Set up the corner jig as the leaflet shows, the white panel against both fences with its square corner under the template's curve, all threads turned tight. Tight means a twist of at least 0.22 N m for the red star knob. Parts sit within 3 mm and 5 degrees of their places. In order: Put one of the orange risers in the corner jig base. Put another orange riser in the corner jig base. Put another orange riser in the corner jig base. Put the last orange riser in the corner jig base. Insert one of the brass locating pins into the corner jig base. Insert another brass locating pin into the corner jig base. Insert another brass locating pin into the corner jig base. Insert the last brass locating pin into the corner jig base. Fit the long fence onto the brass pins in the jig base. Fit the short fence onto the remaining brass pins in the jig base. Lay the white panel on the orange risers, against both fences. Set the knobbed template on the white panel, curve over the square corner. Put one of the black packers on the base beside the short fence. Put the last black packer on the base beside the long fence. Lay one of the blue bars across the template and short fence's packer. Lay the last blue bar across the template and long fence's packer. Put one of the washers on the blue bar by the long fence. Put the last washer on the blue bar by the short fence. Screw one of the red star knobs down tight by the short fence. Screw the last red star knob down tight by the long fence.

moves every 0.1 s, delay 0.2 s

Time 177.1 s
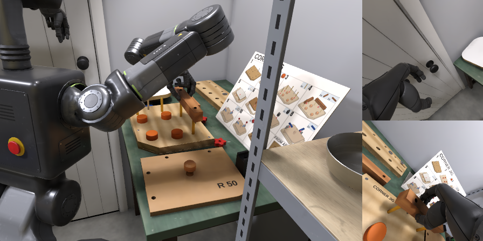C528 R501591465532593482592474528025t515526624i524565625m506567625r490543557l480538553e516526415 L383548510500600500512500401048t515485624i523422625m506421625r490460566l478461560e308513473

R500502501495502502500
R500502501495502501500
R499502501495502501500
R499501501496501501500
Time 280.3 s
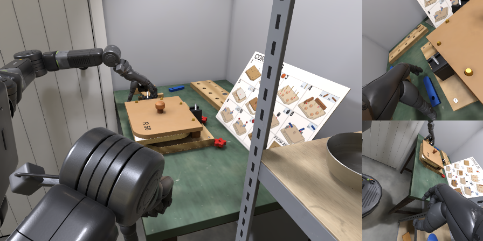C528 R480588320500600500506500600035t515512624i515581625m506543575r490540567l479539559e445566233 L457613506500600499405500470096t515512623i524394624m506394626r490460566l479461560e356569491

hold
L500507499501500500500t500499501i500502501m500501500
L500515498
L500517498
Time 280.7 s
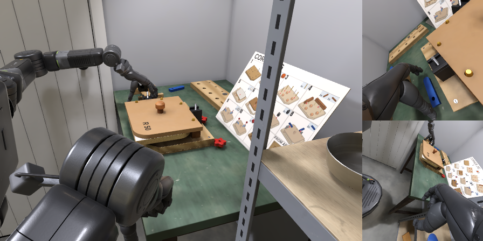C528 R480588320500600500506500600035t515512624i515581625m506543575r490540567l479539559e445566233 L457613506500600500405500470096t515512623i524394624m506394626r490460566l479461560e356569491

L500514499
L500509500
hold
L500499499
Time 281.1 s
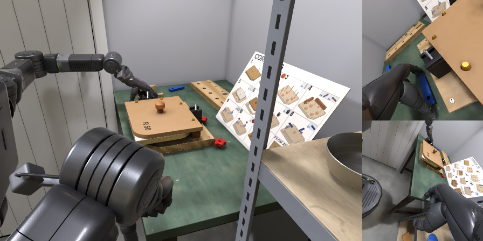C528 R480588320500600500506500600035t515512624i515581625m506543575r490540567l479539559e445566233 L457620505500600500405500470096t515511623i524396625m506395625r490460566l479461560e356570491

hold
Lt500496501i500504501m500502500
Lt500493501i500506501m500504500
Lt500493501i500505500m500505500
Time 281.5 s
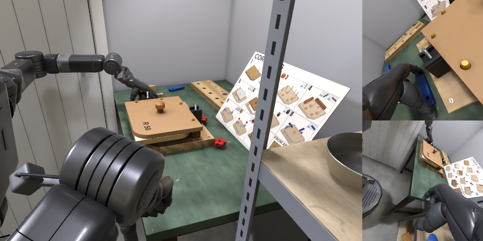C528 R480588320500600500506500600035t515512624i515581625m506543575r490540567l479539559e445566233 L457620505500600500405500470096t515511623i524396625m506395625r490460566l479461560e356570491

Li500504500m500505500
Li500504500m500505500
Lt500503500i499500500m500505500
Li500499500m500505500
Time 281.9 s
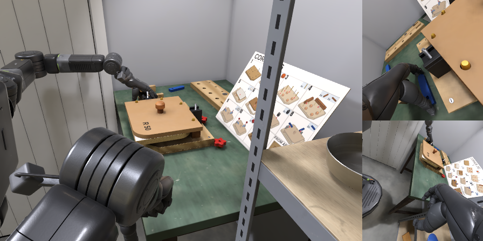C528 R480588320500600500506500600035t515512624i515581625m506543575r490540567l479539559e445566233 L457620505500600500405500470088t515505624i524402625m506401625r490460566l479461560e356570491

Li500499500m500505500
Lt500497501i500503500m500501500
Lt500487503i500508501m500504500r500499498l500499498
Lt501478503i499511501m500508499r500500497l501500497
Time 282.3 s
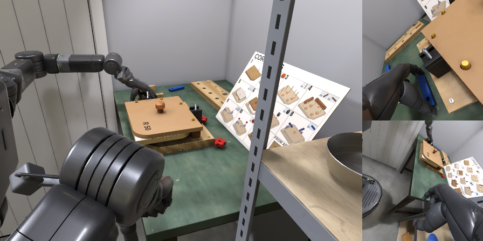C528 R480588320500600500506500600035t515512624i515581625m506543575r490540567l479539559e445566233 L457620505500600500405500470088t515507624i524402625m506406625r490460566l479461560e356570491

Lt501479503m500509500r500500497l501500497
L500498500t501480502i499511501m500511500r500500497l501499497
L500489500r500500497l501500498
L500478500t500481502i499512501r500500497l500500498
